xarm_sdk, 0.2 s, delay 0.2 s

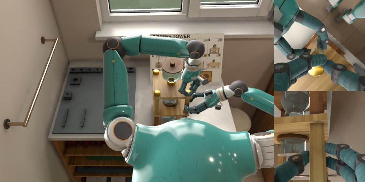R 331 -16 1012, -1 85 -53, -100 -2 -1, 15, tips 0 -19 144, 12 14 146, -12 13 146. L 325 -10 1108, 0 -1 -100, -68 73 -1, 7, tips 0 13 143, 12 2 139, -12 -23 147. Base. Camera -471 95 1971, 67 10 -74, 11 -99 -4
right.set_servo_cartesian([330.7, -15.5, 1012.1, -179.1, 57.9, -87.9])
right.set_gripper_position(104)
right.move_thumb(0.0, -19.0, 144.3)
right.move_index(11.5, 13.8, 146.1)
right.move_middle(-11.5, 13.3, 145.7)
left.set_servo_cartesian([325.1, -9.9, 1107.9, -179.7, -0.5, -136.9])
left.set_gripper_position(45)
left.move_thumb(0.0, 13.4, 143.2)
left.move_index(11.5, 2.0, 139.3)
left.move_middle(-11.5, -22.9, 147.2)
base.move(0.0, 0.0, 0.0)

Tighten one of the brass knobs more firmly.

right.set_servo_cartesian([328.9, -16.1, 1011.8, -179.3, 57.9, -88.0])
right.set_gripper_position(5)
right.move_thumb(0.0, 10.5, 128.6)
right.move_index(11.5, -10.4, 134.3)
right.move_middle(-11.5, -9.9, 134.0)
left.set_servo_cartesian([328.8, -8.2, 1106.8, -180.1, 0.1, -136.4])
left.set_gripper_position(104)
left.move_thumb(0.0, 18.5, 143.5)
left.move_index(11.5, -3.7, 139.1)
left.move_middle(-11.5, -27.2, 146.9)
base.move(0.0, 0.1, 0.0)
